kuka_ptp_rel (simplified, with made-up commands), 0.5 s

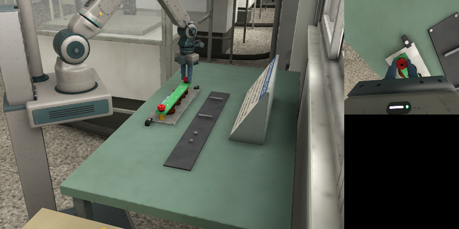R joints -7 42 3 102 -3 37 -11, 572 88 71, 0 0 -100, 39 -92 0, 27. Torso joints 594. Base. Camera -75 -1343 632, 34 84 -43, 93 -37 0

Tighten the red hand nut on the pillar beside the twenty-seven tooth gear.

PTP_REL {A1 -10.25, A2 0.67, A3 -13.85, A4 0.14, A5 15.78, A6 0.42, A7 44.63}
GRIP(0.4)
